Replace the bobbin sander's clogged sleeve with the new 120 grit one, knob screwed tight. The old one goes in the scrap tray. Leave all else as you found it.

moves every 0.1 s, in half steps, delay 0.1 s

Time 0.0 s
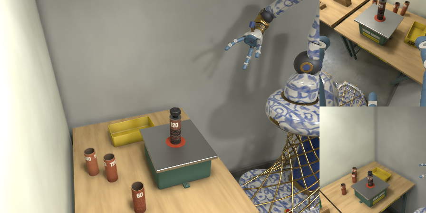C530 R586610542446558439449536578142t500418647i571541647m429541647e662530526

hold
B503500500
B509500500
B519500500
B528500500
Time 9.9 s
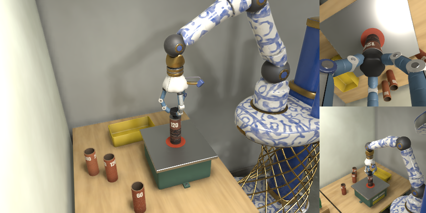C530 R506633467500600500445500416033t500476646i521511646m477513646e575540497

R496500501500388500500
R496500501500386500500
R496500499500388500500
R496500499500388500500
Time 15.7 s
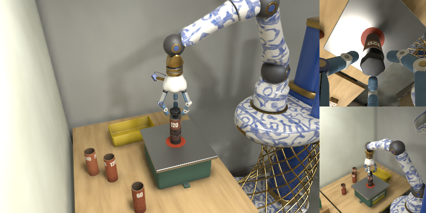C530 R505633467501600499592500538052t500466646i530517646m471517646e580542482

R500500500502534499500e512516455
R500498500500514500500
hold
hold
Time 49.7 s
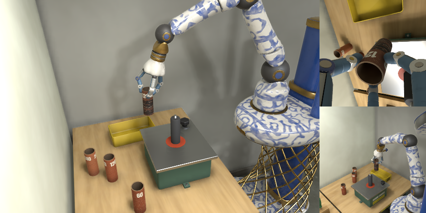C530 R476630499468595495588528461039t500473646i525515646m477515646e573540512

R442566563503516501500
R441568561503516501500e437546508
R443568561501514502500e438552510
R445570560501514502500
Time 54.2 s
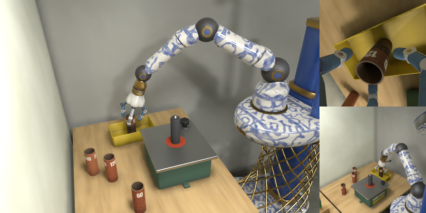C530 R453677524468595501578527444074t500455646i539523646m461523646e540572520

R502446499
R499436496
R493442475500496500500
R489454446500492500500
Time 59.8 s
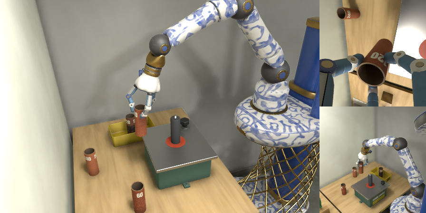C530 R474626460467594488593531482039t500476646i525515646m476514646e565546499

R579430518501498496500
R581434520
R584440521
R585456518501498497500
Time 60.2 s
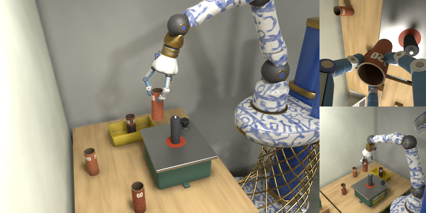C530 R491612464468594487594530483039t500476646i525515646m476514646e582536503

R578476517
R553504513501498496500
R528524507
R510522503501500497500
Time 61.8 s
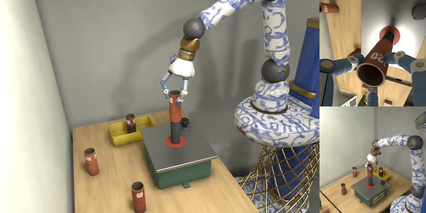C530 R505620468472595488595526484038t500475646i525515645m476514646e593533505

R497576499
R500582500
R502582499
R500572500
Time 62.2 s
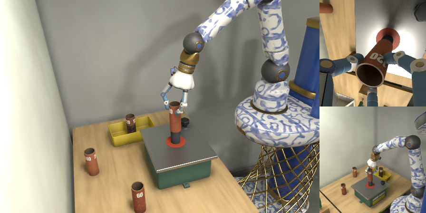C530 R505633468472595488595526484038t500475646i525514645m475513645e588534504

R500560500
R500546500
R500538500
R500534500
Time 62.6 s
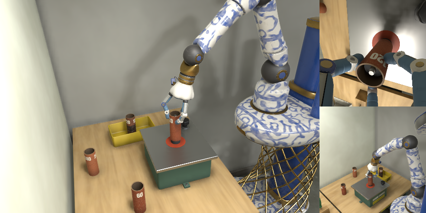C530 R505642468472595488595526484038t500475646i525514645m475513645e583536503

R500532500
hold
R500514500
hold
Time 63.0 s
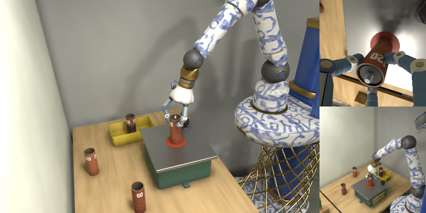C530 R505646468472595488595526484038t500475646i524514645m475513645e581537503

hold
Rt500509497i488494496m514495495
Rt500503499i496498499m505498499
Rt500499500i501500500m499500500
Rt500499500i501501500
Rt500499500i501501500m499501500
Rt500498500i502502500m499502500
Rt500492500i505503500m496504500
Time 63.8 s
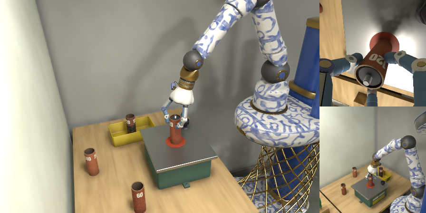C530 R505647468472595488595526484043t500473646i526515645m473514646e580537503

Rt500489500i510506501m492506500
Ri507504501m494504500
Ri503502501m496502501
Rt500498501
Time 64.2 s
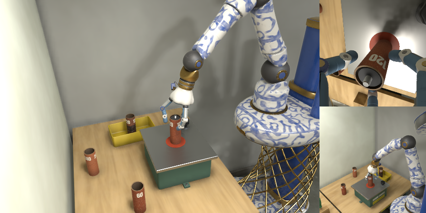C530 R505647468472595488595526484061t500463646i534520646m467519646e580537503

R500498500
hold
hold
R500496500
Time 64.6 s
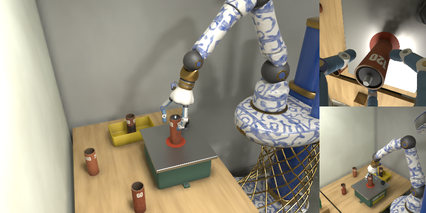C530 R505647468472595488595526484063t500461647i534520646m465519647e580537503

R500480500
R500462500
R500446500
R501440504
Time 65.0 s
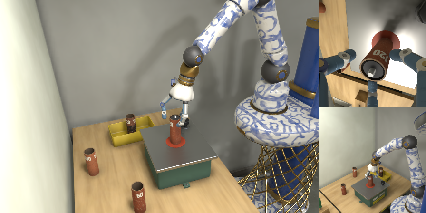C530 R505642468472595488595526484063t500461647i534520646m465519647e582536503

R507448519502500495500
R516466539506498487500
R524490561510498480500
R532512578512498474500
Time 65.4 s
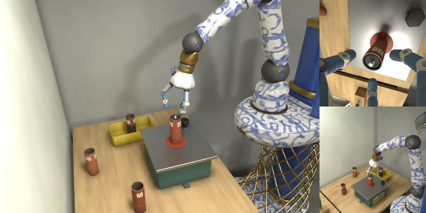C530 R507632473478597490597521486063t500461647i534520646m465519647e588534505

R533534581511496473500
R531552574510496475500
R525568557508498480500
R519574542506500487500
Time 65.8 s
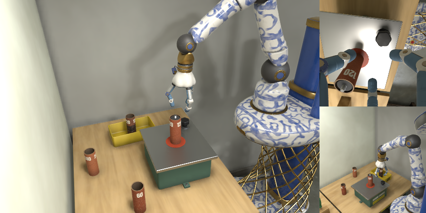C530 R514641489495600497599504489063t500461647i534520646m465519647e585535508

R511566524504500492500
R503550509
R503528503
hold
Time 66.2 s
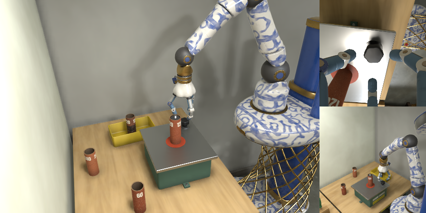C530 R516653494501600499599499489063t500461647i534520646m465519647e577538509

hold
hold
R498510501502498499500t500504500i498499501m503499500
R498520501502496499500t500506500i496498501m505498500
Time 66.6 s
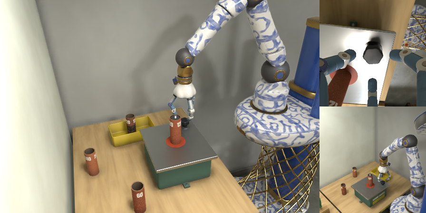C530 R516654494500600500599500489063t500461647i534520646m465519647e577538509

R498530501500494500500t500506500i496497500m505498500
R501534502498494501500t500506500i495497500m505497500
R501532502500494500500t500506500i495497500m504497500
R500524500t500506500i495497500m504497500
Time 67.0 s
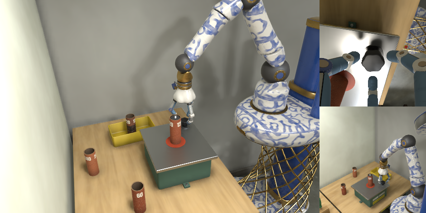C530 R516660494501600500600499493050t500469647i529517647m471517647e573540509

R500512500500498500500t500506500i495497500m505497500
Rt500506500i495497500m505498500
Rt500506500i495497500m505498500
Rt500506498i492496497m507496497
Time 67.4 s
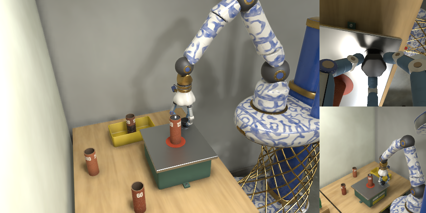C530 R516662495501600500600499495038t500475647i524514647m475514647e570541509

Rt500518491i477487487m522486488
Rt500528483i465479475m535479476
Rt500531481i462478471m538478471
hold
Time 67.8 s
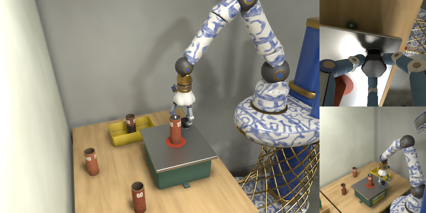C530 R516663494501600500600499495034t500478646i522513646m477514646e571541509

hold
R500474500i463478472m538477472
R499448498t500529483
R497420492500498500500
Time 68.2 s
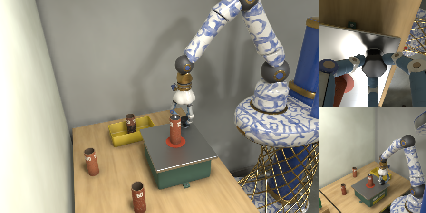C530 R516659494500600500600500494034t500478646i522513646m477514646e572541509

R492402484500496500500
R484398467500492500500
R478404451500488500500
R468414435500482500500
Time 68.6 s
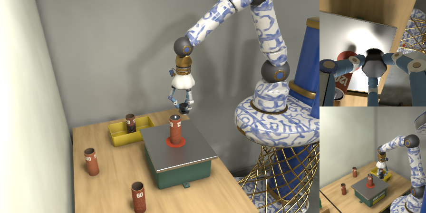C530 R514639489500600500600500499034t500478646i522513646m477514646e581536509

R465428425499480498500
R463450420499480498500
R464474424500480500500e460518472
R473502444500486500500
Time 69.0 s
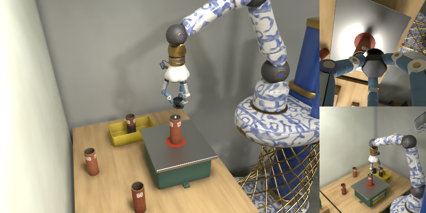C530 R507626474501600500599499513034t500478646i522513646m477514646e579537505

R486518467500492500500
R494518489
hold
hold
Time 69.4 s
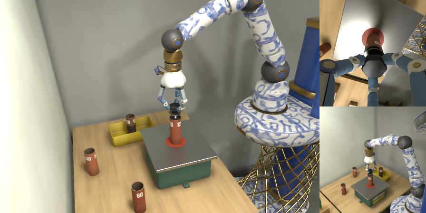C530 R504628468501600500598499518034t500478646i522513646m477514646e573540502

hold
R500502500i462479472
R501504497
R501508497
R502510499
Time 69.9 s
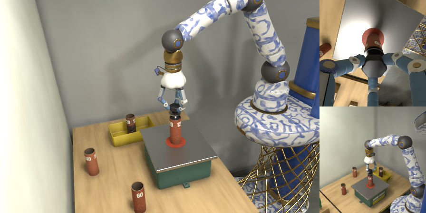C530 R504629468501600500598499518034t500478646i522514646m477514646e573540502

R502512499
R500512500
R500508500
R500504500
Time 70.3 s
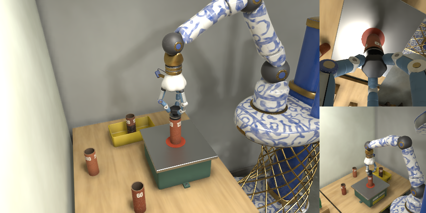C530 R504631467501600500598499518034t500478646i522514646m477514646e572541501

R500502500498512501500
R500502500500532500500
R500502500501564502500
R500502500501594502500
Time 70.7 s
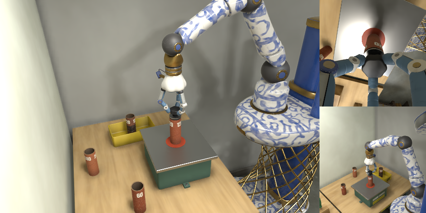C530 R504632467501600500600499508034t500478646i522513646m477514646e572541501

R502500499500610500500
R499500498500614500500
R499500498502614499500
R499500496500614500500
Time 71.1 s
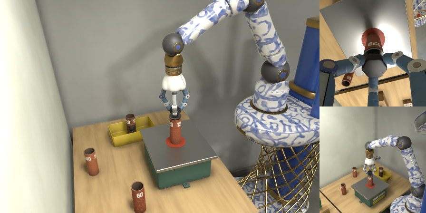C530 R505632468501600499579499439034t500478646i523513646m478514646e574540499

R499500496500614500500i461481472m536476472
R499500496501614502500
R499500496501616502500
R497500497500614500500i460483473
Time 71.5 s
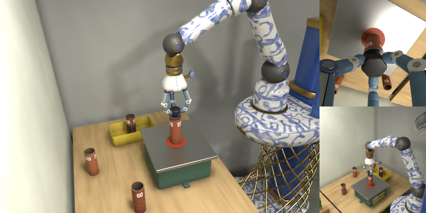C530 R505632468500600500510500400034t500477646i524512646m479514646e575540496

R497500497500614500500
R497500497500614500500
R495500498501614502500
R495500498501614502500
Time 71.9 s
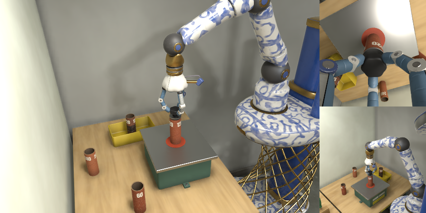C530 R505632468501600500434500425034t500477646i523512646m478513646e576540493

R495500498501614502500e506504476
R494500500500614500500
R494500500500616500500
R494500502501616502500
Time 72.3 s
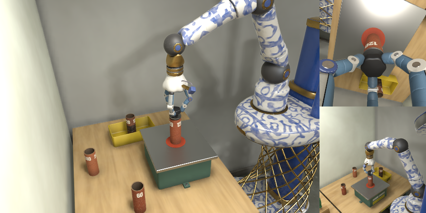C530 R506632467501600500400501498034t500476646i523512646m478512646e578541489

R494498502501614502500
R496498501501614502500
R497498503501614502500i461484473
R497498503501614502500
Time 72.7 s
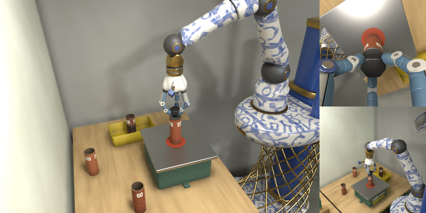C530 R505632467500600499430501572034t500477646i522512646m477512646e579541485

R498498505500614500500
R498498505502614499500
R499498504502614499500
R499498504501614502500e508508469
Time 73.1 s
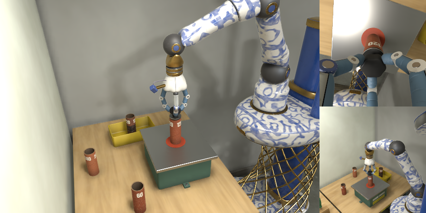C530 R505632467501600500505500600034t500477646i522512646m477512646e580542481

R502498506501614502500
R501498504502616499500
R501498504502616499500
R503498503502608499500
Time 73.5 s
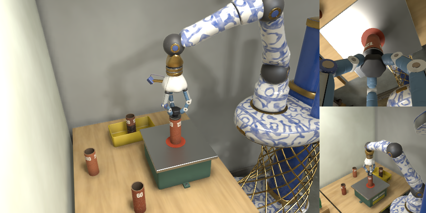C530 R505632467500600500577500564034t500477646i521513646m476512646e582544476

R503498503500568500500e506512475
R503498501500526500500
hold
hold
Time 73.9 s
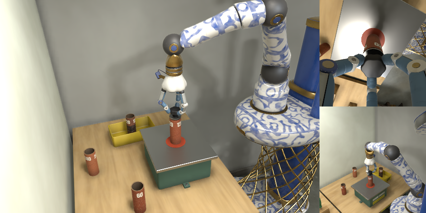C530 R505632467500600500598500518034t500477646i521513646m476512646e583546471

Rt500524488i470485482m531483481
Rt500508497i489495496m512494496
Rt500499500i500501500m500500501
R503498501t500499500i501501500m499500500
Rt500499500i501501500m499501500
Rt500499499i501501499m499501499
Rt500495500i504503500m496503500
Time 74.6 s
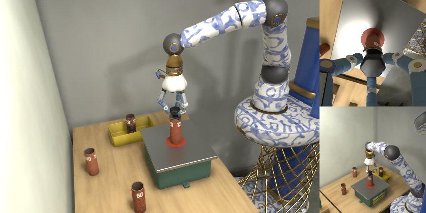C530 R505632468500600500598500518040t500473647i524514646m474513647e583546471

Rt500492500i505503500m495505500
Rm497504500
Rt500497500i503501500m499502500
R500500500500492500500
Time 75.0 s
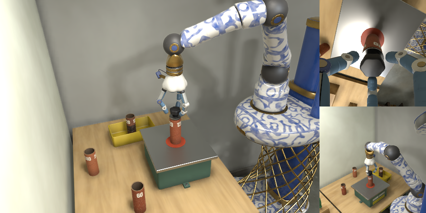C530 R505632468500600500598500518052t500466647i528517646m470517646e583546471

R500500500500454500500
R500500500500412500500
R500498500500390500500
R500498500500384500500
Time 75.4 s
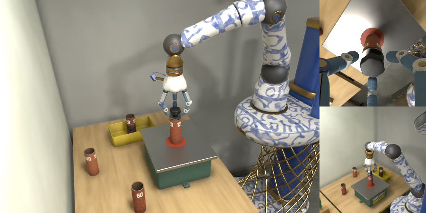C530 R505632467500600500582500557052t500466647i529517646m470517646e582545473

R500500500499384498500
R500500500499386498500
R500498500500386500500
R501498502498384501500
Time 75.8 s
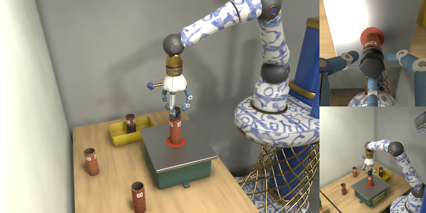C530 R505632467500600500512500599052t500466647i529517646m470517646e581543479

R501500502499384498500
R498500501500386500500
R499500498500386500500
R500498500499386498500
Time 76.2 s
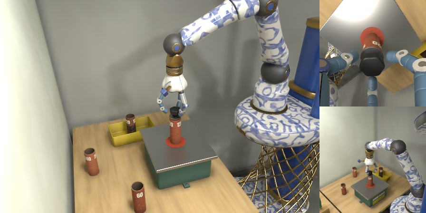C530 R505632468500600500434500575052t500466647i529517646m470517646e580541484

R501498502499384498500
R500500500498384501500
R500500500500384500500
R500500500500386500500
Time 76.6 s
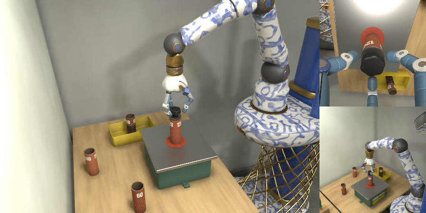C530 R505632467500600500400500501052t500466647i529517646m470517646e578540489

R500500500499386498500
R501500502499386498500
R500498500500386500500
R500498500500384500500
